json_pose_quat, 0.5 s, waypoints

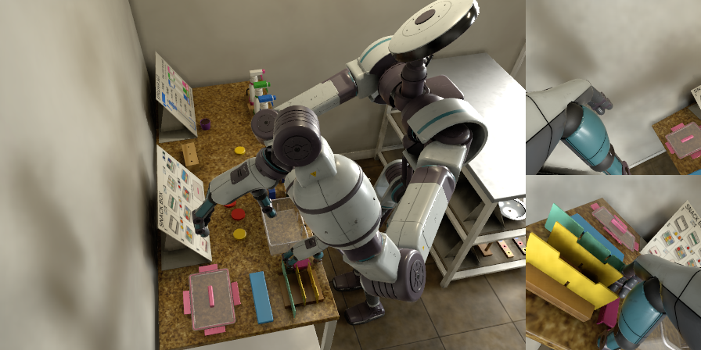R 417 194 27, 2 -18 -98, 100 -7 3, 77, tips 21 9 154, 33 106 154, 8 105 155. L 661 446 699, 0 0 -100, -100 0 0, 119, tips 21 14 152, 30 -130 154, 6 -130 154. Base. Camera 703 981 1398, -12 -67 -73, -98 21 -3
{"right": {"position": [0.417, 0.194, 0.027], "rotation": [0.070, 0.729, 0.679, -0.054], "gripper": 0.077, "thumb": [0.021, 0.009, 0.154], "index": [0.033, 0.106, 0.154], "middle": [0.008, 0.105, 0.155]}, "left": {"position": [0.661, 0.446, 0.699], "rotation": [0.001, -0.706, 0.708, 0.002], "gripper": 0.119, "thumb": [0.021, 0.014, 0.152], "index": [0.030, -0.130, 0.154], "middle": [0.006, -0.130, 0.154]}, "base": [0.000, 0.000, 0.000]}

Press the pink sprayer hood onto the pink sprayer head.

{"right": {"position": [0.422, 0.194, 0.024], "rotation": [0.062, 0.725, 0.683, -0.068], "gripper": 0.062, "thumb": [0.022, 0.016, 0.153], "index": [0.033, 0.096, 0.155], "middle": [0.009, 0.096, 0.155]}, "left": {"position": [0.664, 0.447, 0.698], "rotation": [0.000, -0.706, 0.708, 0.002]}}
